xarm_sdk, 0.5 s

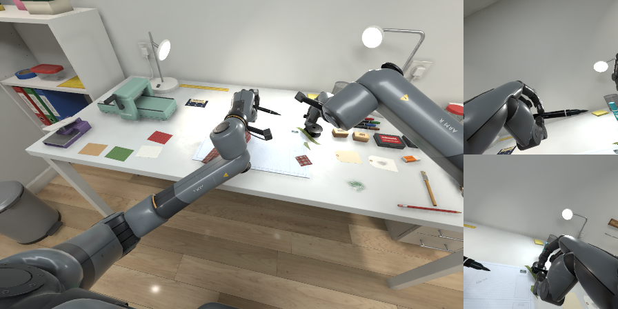R 672 -120 184, 38 22 -90, 89 -36 29, 0, tips 17 33 107, 25 55 108, 6 45 63, -14 43 56. L 676 52 198, 76 -26 -60, -65 -21 -73, 0, tips 16 -35 107, 25 -54 109, 6 -45 63, -14 -42 57. Camera 130 17 524, 69 15 -71, 21 -98 0
right.set_servo_cartesian([671.5, -120.2, 184.0, 162.1, -19.5, 74.2])
right.set_gripper_position(4)
right.move_thumb(17.3, 32.8, 107.2)
right.move_index(24.6, 54.6, 108.4)
right.move_middle(5.6, 45.1, 62.9)
right.move_ring(-13.6, 43.3, 55.8)
left.set_servo_cartesian([675.9, 52.2, 197.8, -129.1, -19.1, -94.0])
left.set_gripper_position(0)
left.move_thumb(16.4, -35.1, 106.9)
left.move_index(24.6, -53.9, 108.9)
left.move_middle(5.6, -44.9, 63.5)
left.move_ring(-13.5, -42.4, 56.8)

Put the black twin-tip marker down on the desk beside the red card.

right.set_servo_cartesian([708.3, -113.1, 137.7, 168.4, -15.0, 74.1])
right.set_gripper_position(1)
right.move_thumb(18.2, 36.8, 105.6)
right.move_index(24.6, 50.3, 105.6)
right.move_middle(5.6, 45.1, 62.8)
right.move_ring(-13.6, 43.3, 55.7)
left.set_servo_cartesian([682.5, 164.6, 165.4, -146.5, -18.2, -94.3])
left.move_thumb(19.2, -46.4, 101.7)
left.move_index(23.6, -42.5, 101.3)
left.move_middle(5.6, -44.9, 63.4)
left.move_ring(-13.3, -41.6, 57.5)
